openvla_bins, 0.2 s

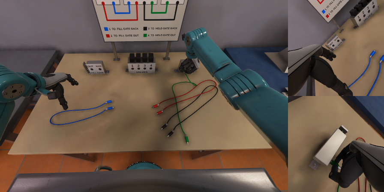R 229 -138 683, -42 47 77, 91 25 34, 0, tips 18 36 106, 19 56 108, 6 45 62. L -301 -8 474, 0 56 83, 2 83 -56, 96, tips 15 12 123, 21 -106 124, 4 -106 125. Base. Head -1 56. Camera 521, 0 -56 -83

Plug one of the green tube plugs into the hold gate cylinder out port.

128 124 131 128 128 128 1 128 128 128 128 128 128 128 128 128 128 128 128 128 128 128 255 128 128 128 128 128 128 128 128 128 128 128 128 128 128
